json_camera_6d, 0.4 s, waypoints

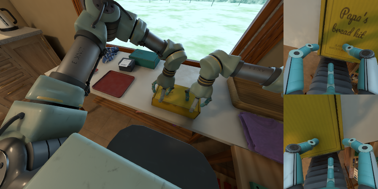R 282 55 514, 6 72 69, 42 61 -67, 70, tips 0 -44 146, 37 21 147, -37 21 147. L 112 1 561, -10 67 74, 94 -18 29, 71, tips 0 43 147, 38 -22 147, -38 -21 147. Base. Head 23 49. Camera 522, 0 -66 -75
{"right": {"position": [0.282, 0.055, 0.514], "rotation": [0.904, -0.333, 0.268, 0.424, 0.611, -0.669], "gripper": 0.070, "thumb": [0.000, -0.044, 0.146], "index": [0.037, 0.021, 0.147], "middle": [-0.037, 0.021, 0.147]}, "left": {"position": [0.112, 0.001, 0.561], "rotation": [-0.323, -0.721, 0.614, 0.941, -0.177, 0.287], "gripper": 0.071, "thumb": [0.000, 0.043, 0.147], "index": [0.038, -0.022, 0.147], "middle": [-0.038, -0.021, 0.147]}, "base": [0.000, 0.000, 0.000], "head": [0.401, 0.848]}

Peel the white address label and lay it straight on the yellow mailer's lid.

{"right": {"position": [0.295, 0.024, 0.487], "rotation": [0.943, -0.186, 0.277, 0.330, 0.630, -0.703], "gripper": 0.036, "thumb": [0.000, -0.027, 0.146], "index": [0.023, 0.013, 0.147], "middle": [-0.023, 0.013, 0.147]}, "left": {"position": [0.064, -0.079, 0.549], "rotation": [-0.424, -0.708, 0.564, 0.905, -0.350, 0.242], "gripper": 0.046, "thumb": [0.000, 0.031, 0.146], "index": [0.025, -0.015, 0.146], "middle": [-0.025, -0.015, 0.146]}, "base": [0.000, 0.000, 0.000], "head": [0.400, 0.848]}
